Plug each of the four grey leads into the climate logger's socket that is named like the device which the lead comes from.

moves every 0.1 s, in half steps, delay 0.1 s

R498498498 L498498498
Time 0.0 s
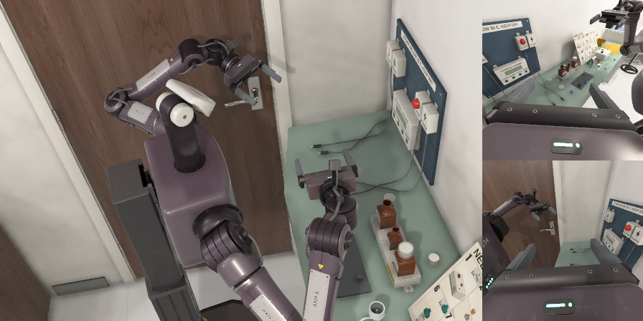C544 R516749498489516598599497512110e498799394 L484761585571534438433507427110e364769599

R498494498 L498494498
R498486498e500486500 L498486498e500486502
R498472498e498472500 L498472498e500470500
R498460498e498460500 L498460498e500458500
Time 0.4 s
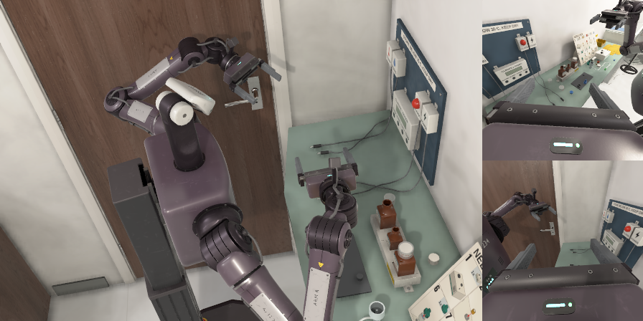C544 R516747498489516598599497512110e498798394 L484759585571534438433507427110e365768599

R498452498e502454500 L498450498e502456504
R498446498e506450499 L498444498e505456506
R498450498e504452500 L498450498e502456504
R498458498e500458500 L498458498e500458500
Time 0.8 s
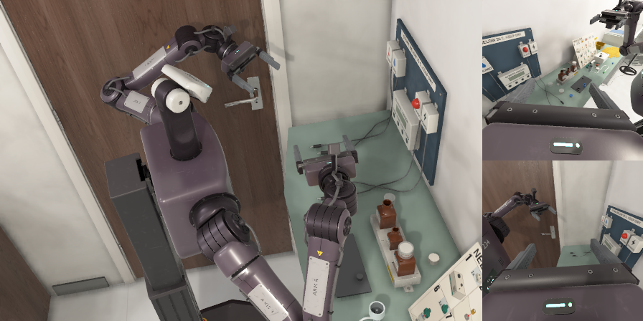C544 R516736498489516598599497512110e499788394 L484747585571534438433507426110e365759600

R498460498e498462500 L498460498e500458500
R498458498e500458500 L498458498e502458502
R498458498e500458500 L498458498e500458502
R498458498e500460500 L498458498e500458502
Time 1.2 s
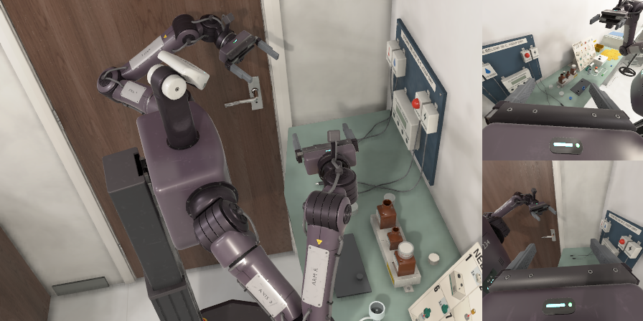C544 R516726498489516598599497512110e499778394 L484738585571534438433507427110e365749600

R498460496e500460500 L498460498e500458500
R498460496e500462500 L498460498e500460502
R498462498e500462500 L498460496e502462502
R498466498e496466500 L498466498e500462500
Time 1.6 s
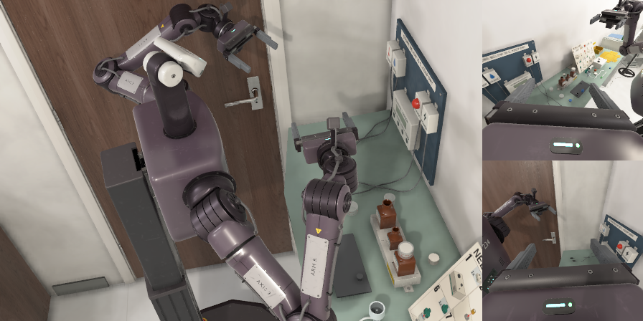C544 R516718498489516598599497512110e499770394 L484730585571534438433507427110e365740599

R498478498e492476501 L498480498e498466496
hold
hold
hold
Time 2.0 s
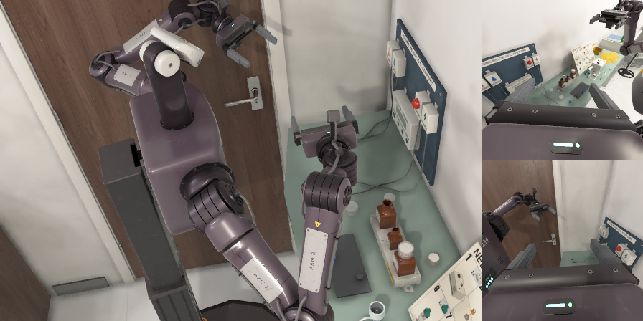C544 R516714498489516598599497512110e498764394 L484726585571534438432507427110e364734599

R498498498
hold
B500500499
B500501494
B499501485
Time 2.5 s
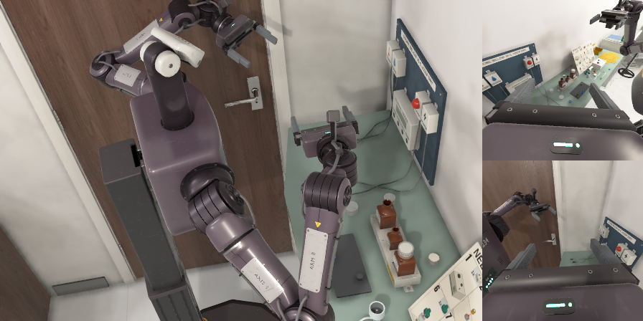C544 R516714498489516598599497512110e498765394 L484726585571534438432507427110e364734599

B498502476
B498503467
B498504458
B497504451
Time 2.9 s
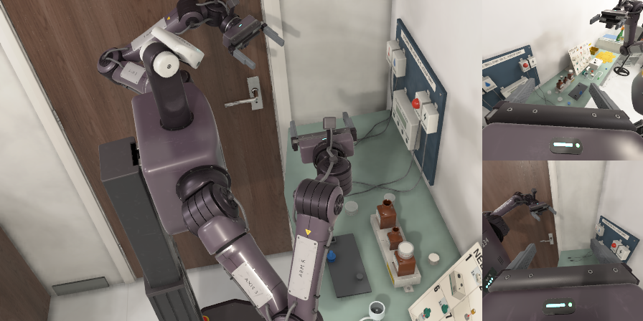C544 R515714492496516599600497505110e490764390 L489726581566534433428507431110e371734603

B496505444
B496505438
B497506433
B496506428
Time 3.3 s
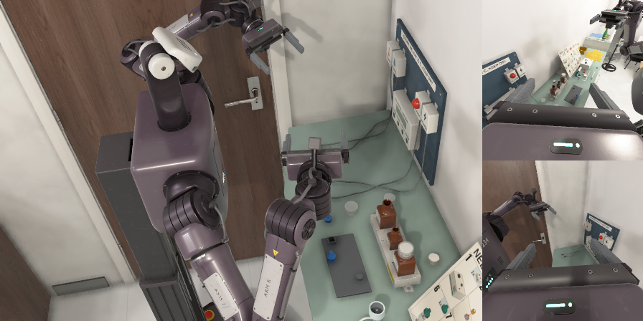C544 R512714478512516598599497488110e469764381 L501726570554534423417507445110e389734612

B496507424
B496507422
B496507421
B495507420
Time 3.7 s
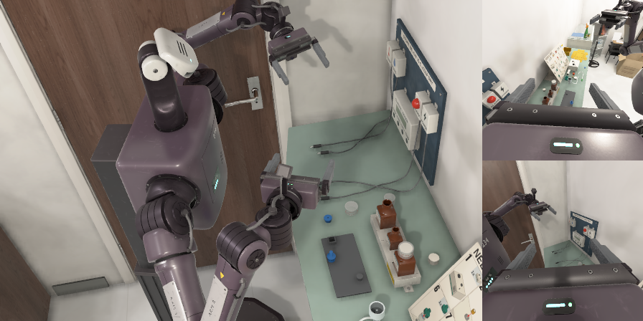C544 R503714459535516592594497465110e440764376 L515726551535534413406507465110e415734619

B495507421
B495507423
B496506426
B496506430
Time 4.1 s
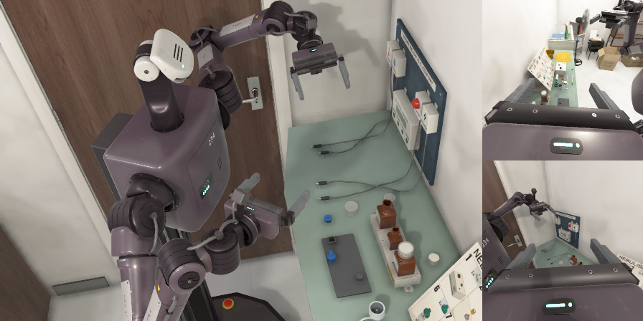C544 R490714443556516581582497444110e409764377 L523726530513534407401507489110e443734619

B497506435
B497505440
B497504447
B497504455
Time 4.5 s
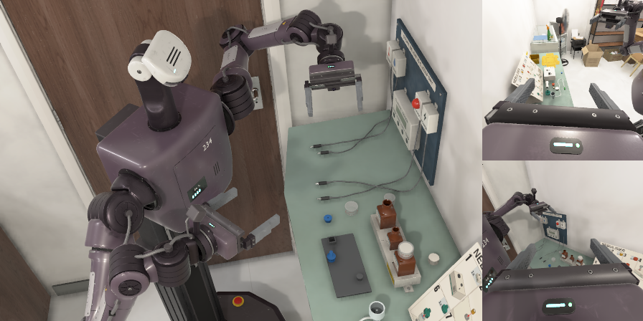C544 R477714432572516568569497428110e383764384 L527726510493534406401507510110e466734614

B497504463
B498502471
B499501480
L498498500 B500501489
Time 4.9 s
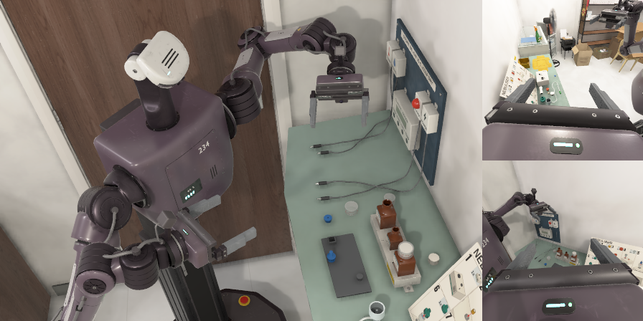C544 R467714427579516559560497420110e369764391 L527726499482534408403507521110e479734609

hold
hold
hold
hold
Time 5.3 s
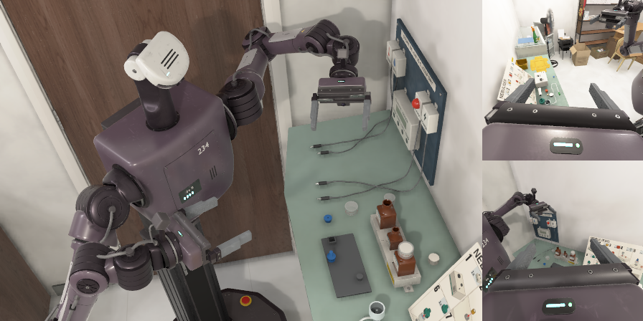C544 R466714426580516557559497419110e367764392 L527726496480534408403507523110e481734608

hold
hold
hold
L502496516504494502460
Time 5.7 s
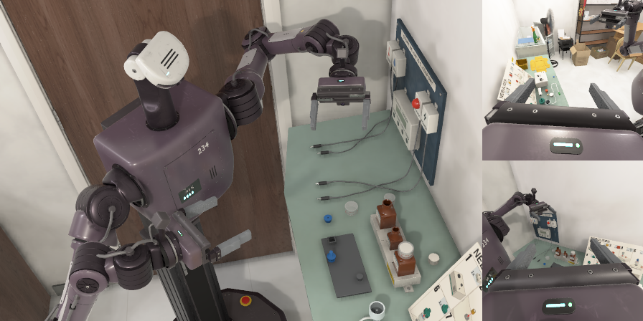C544 R466714426580516557559497419110e367764392 L527726497480534408403507523110e481734608

L503494532510484503460
L505492550519474506460
L506490562527464511500
L508488565534454517460
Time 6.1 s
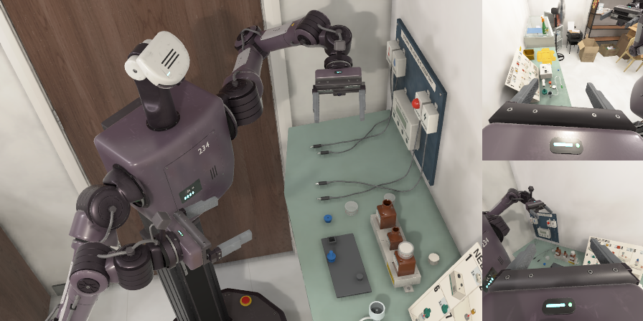C544 R466714426580516557559497419110e367764392 L528725505493543410400501509089e476733609

L510492561540448520460
L513500547543442526466
L515510531541436530500
L517524514537436532500
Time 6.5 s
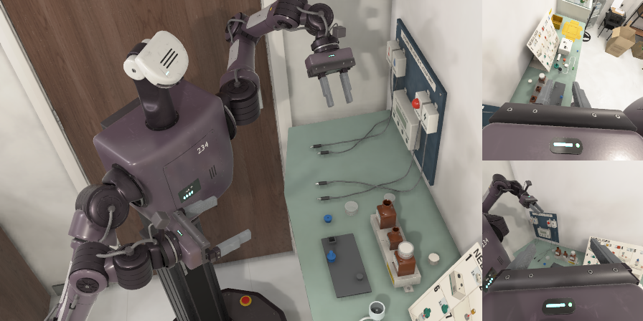C544 R466714426580516558559497419110e367764392 L531724517517569430407487465033e470721609

L518534502533440533500e522400476
L520546494527440531500e531406467
L519558490523438532500e545420463
L519574488517434534500e542424458
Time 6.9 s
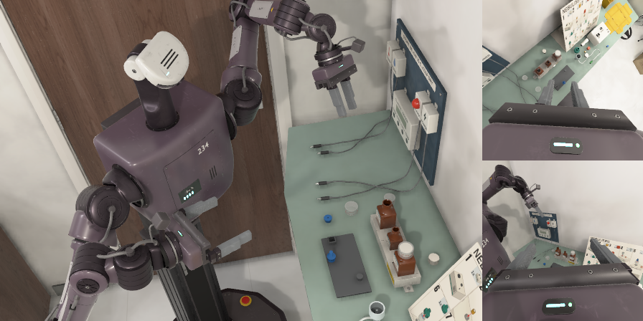C544 R466714426580516557559497419110e367764392 L536733517524588459438481424033e476701604

L517588490515428535500e554438454
L514600495513422535500e574464457
L508608501510418535500e578482458
L503612510509416533500e562480458
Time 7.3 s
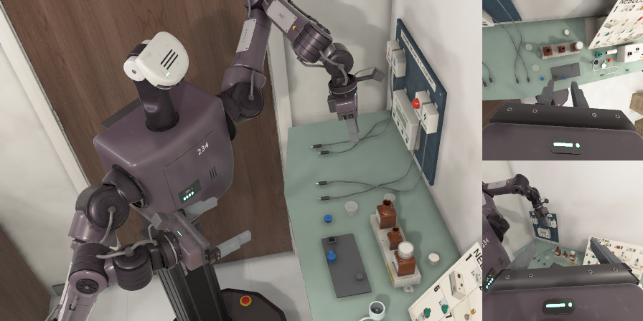C544 R466714426580516557559497419110e367765392 L539754514515597481495482402033e489688594

L498612518511416529500e561492462
L490608525513416527500e566516471
L485606532513414527500e566534479
L480604538516414524500e559542484
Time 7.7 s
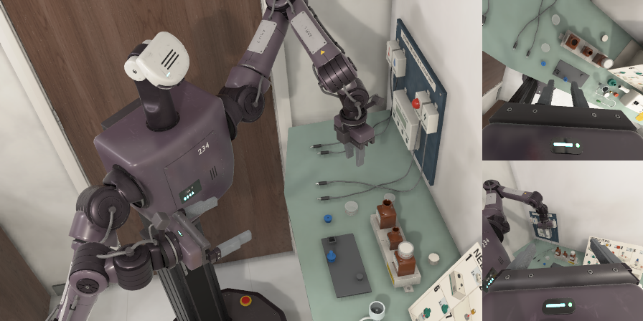C544 R466714426580516557559497419110e367765392 L539779518499600495558496419033e503688587

L476600543518414522500e551546487
L474596547522414522500
L471590553524416520500
L469586557528416517500
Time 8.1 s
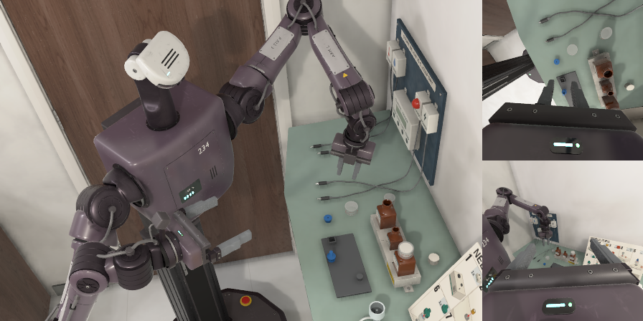C544 R466714426580516557559497419110e367764392 L534801528481598504594519473033e515698584

L470580559530416515500
L470576561530416515500
L472570563531416513500
L474566567533416509500
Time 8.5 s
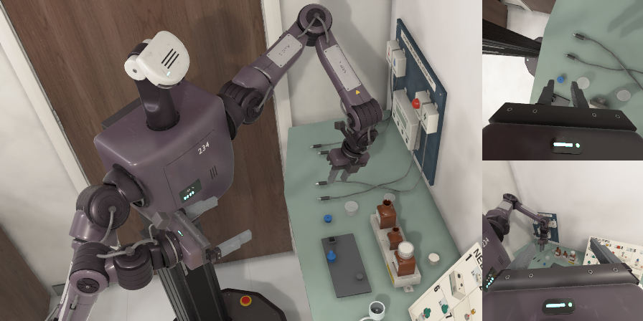C544 R466714426580516557559497419110e367764392 L528819541465593508587530540033e519708585

L477562569533418507500
L479558570533418507500
L481552572533418505500
L485544568528426503500
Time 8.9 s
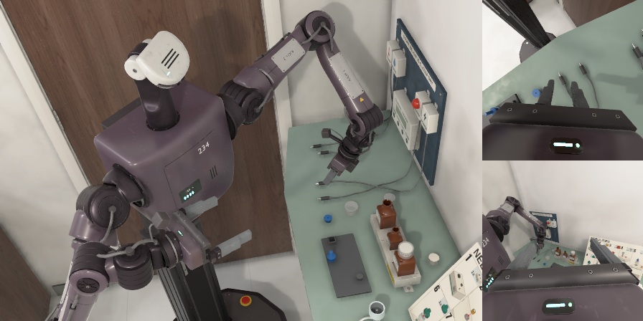C544 R466714426580516557559497419110e367764392 L523833557454589505542517589033e520713585

L488536557522440502500
L490524541516456500500
L492514525510472501500
L495506513506486499500
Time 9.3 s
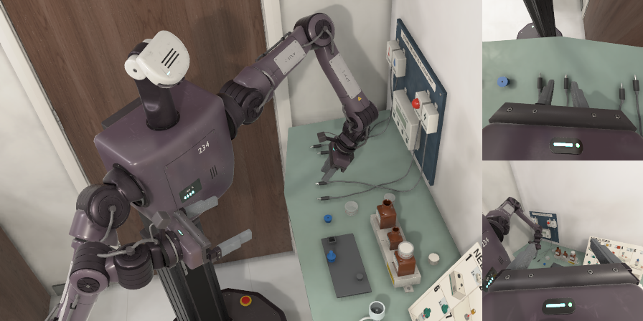C544 R466714427580516557559497419110e367764392 L521841568451587499502502600033e520714586

L496502504502494500500
hold
L496498500
hold
hold
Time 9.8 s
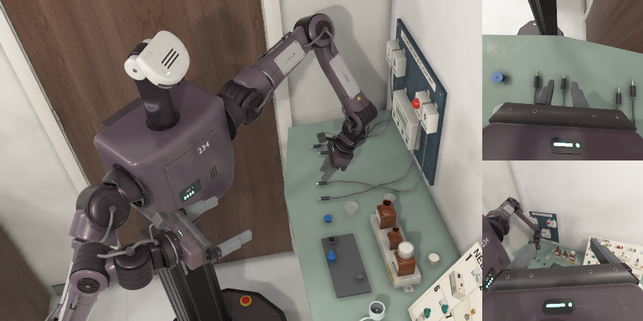C544 R466714426580516557559497419110e367764392 L520841569451587498497500600033e520714586

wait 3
L496498500
hold
L496498500
hold
hold
L496508502
L496522502500500502500
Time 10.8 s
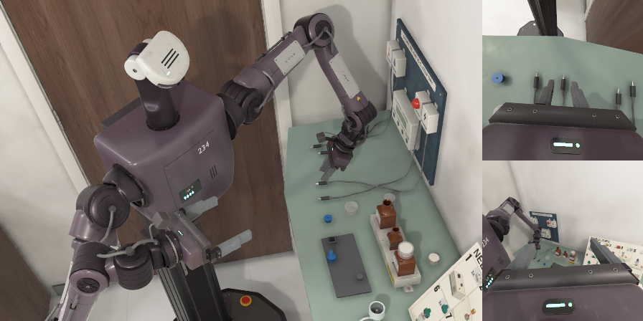C544 R466714426580516557559497419110e367764392 L520841569451587498497500600033e520714586

L496534502
L496542502500502502500
L496538502
L498528500
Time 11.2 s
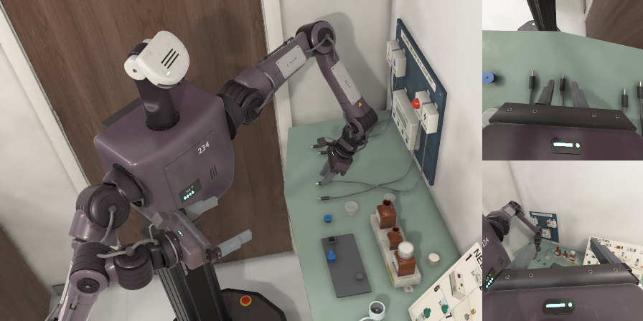C544 R466714426580516557559497419110e367764392 L519848570450586499498500600033e521722586

hold
hold
L496502500
hold
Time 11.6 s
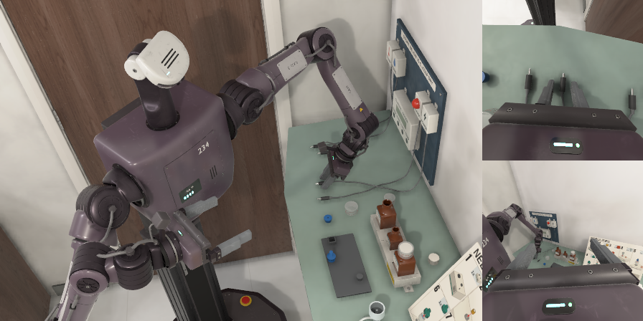C544 R466714426580516557559497419110e367764392 L520852570450586499498500600033e521726587

L496502500500500500467
hold
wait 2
L496502502
hold
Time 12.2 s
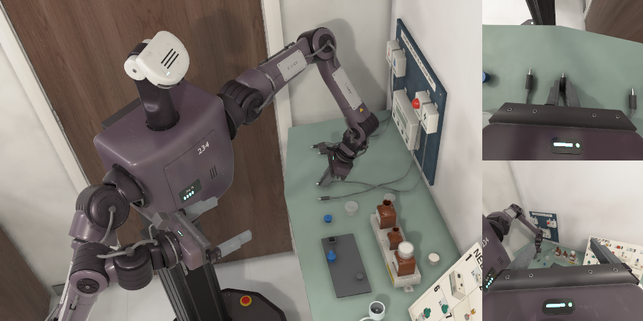C544 R466714426580516557559497419110e367764392 L520852569450586499498500600011e521726587

hold
hold
L498488502500504498500
L503470506498512496500
L513448509495532492500
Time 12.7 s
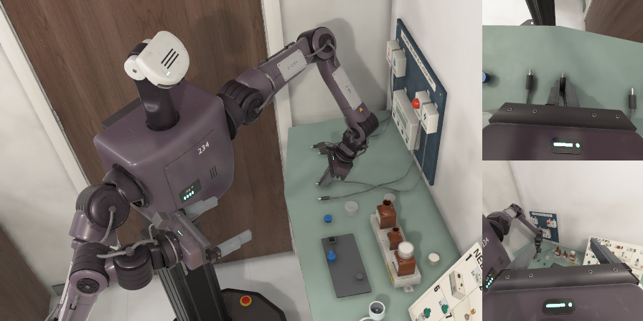C544 R466714426580516557559497419110e367764392 L520851570450587500500500600011e521725587

L523432514495554488500
L534426517495574486500
L542428520495588486500
L547432524497594490500
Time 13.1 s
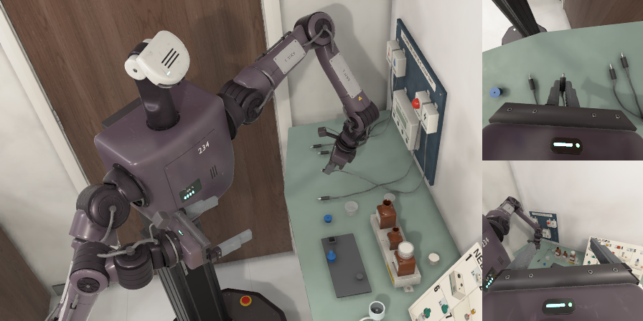C544 R466714426580516557559497419110e367764392 L525838573460591514538503593011e520711585

L549436523499596494500e493436475
L550440521500596496500
L552444521502598498500
L554450521504598498500
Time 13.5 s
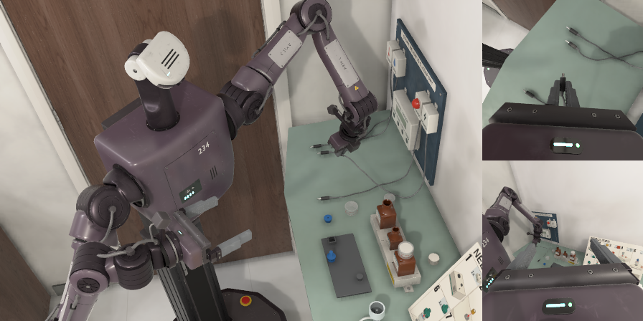C544 R466714426580516557559497419110e367765392 L537824578483593534590500544011e518696580

L554458519504596498500
L554468517502594498500
L554476515502592498500
L554484515502590496500e480466484
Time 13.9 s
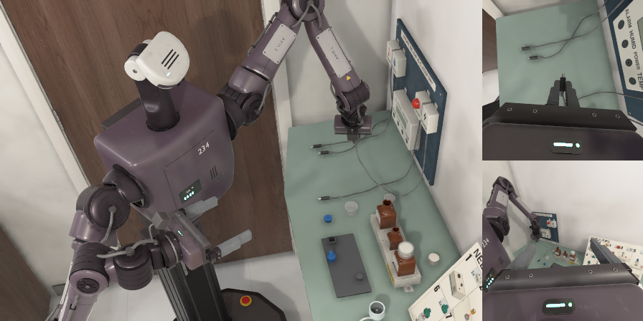C544 R466714426580516557559497419110e367764392 L549814582512592538596499471011e512684575

L552494513501586494500
L551502511503584494500
L551510511505580491500
L549518511505572489500
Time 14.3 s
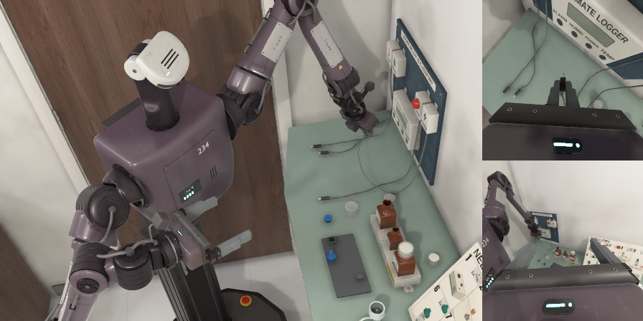C544 R466714426580516557559497419110e367764392 L561813584536590523558498418011e509679574

L545524510505562489500
L535524507505542493500
L522520502504522496500
L510512501502510498500
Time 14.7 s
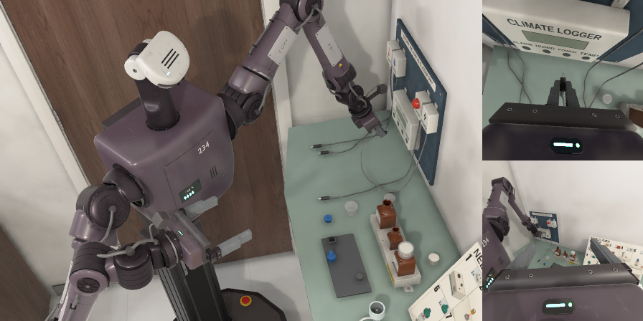C544 R466714427580516557559497419110e367764392 L572818587549587507516499401011e513685576

L502502500
L498498500
hold
hold
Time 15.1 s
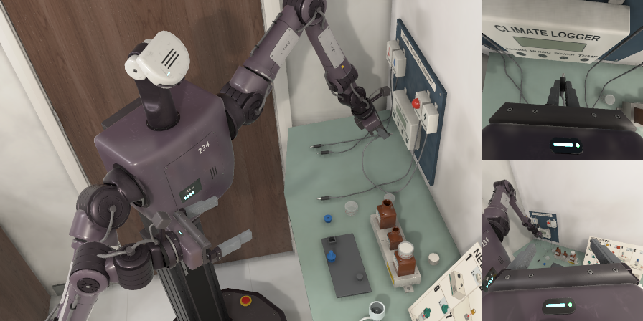C544 R466714426580516557559497419110e367764392 L573820587550586506512500401011e514688577

hold
hold
hold
hold
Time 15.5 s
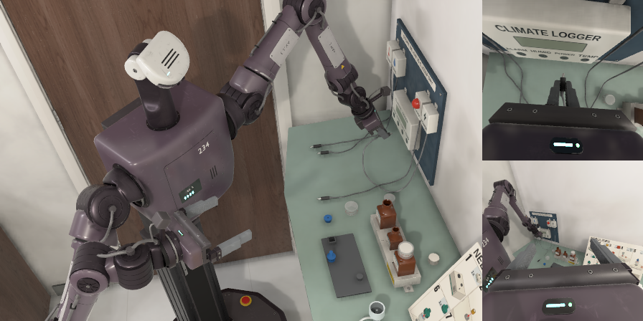C544 R466714426580516557559497419110e367764392 L573820587550587506512500401011e514688577

L508498501
L520500504500502498500
L529500505
L533498505
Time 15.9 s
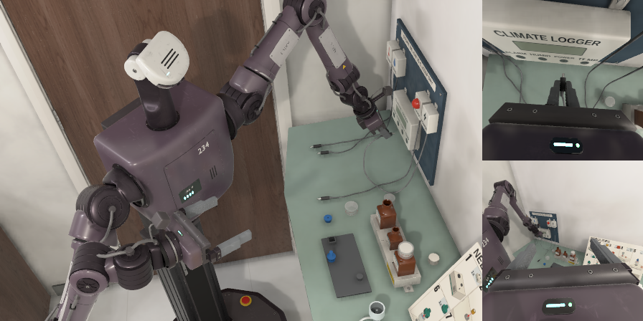C544 R466714426580516557559497419110e367764392 L576820587550586506511500401011e515689578

L524498502
L514498501
L512496501
L514496501
